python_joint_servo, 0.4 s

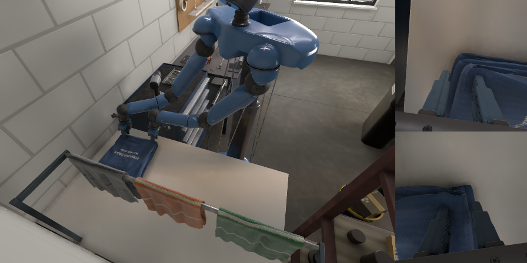R joints 11 34 59 -1 -82 -146, 662 -338 887, 18 -6 -98, -70 -71 -9, 33. L joints -45 34 60 -5 -83 -1, 510 -186 888, 18 -6 -98, 71 70 8, 33. Torso joints 745. Base. Camera 688 718 1902, -34 -59 -74, -85 52 -2
right.servo_j([0.198, 0.590, 1.028, -0.025, -1.424, -2.550])
right.gripper.move(0.033)
left.servo_j([-0.782, 0.585, 1.039, -0.080, -1.453, -0.013])
left.gripper.move(0.033)
torso.move(0.745)
base.move(0.000, 0.000, 0.000)

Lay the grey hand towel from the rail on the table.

right.servo_j([0.182, 0.607, 1.073, -0.095, -1.529, -2.546])
left.servo_j([-0.765, 0.582, 1.116, -0.001, -1.526, -0.024])
